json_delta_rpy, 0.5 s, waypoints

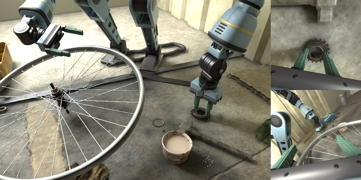R 378 -93 257, -11 99 -7, 94 8 -32, 110. L 316 421 30, -1 0 -100, -42 -91 0, 41. Camera 1023 417 619, -74 -29 -60, -37 93 0

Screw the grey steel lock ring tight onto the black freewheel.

{"left": {"position": {"x": -1.1, "y": -2.0, "z": 61.5}, "rotation": {"roll": 2.4, "pitch": -2.5, "yaw": 3.6}, "grip": 0.56}}
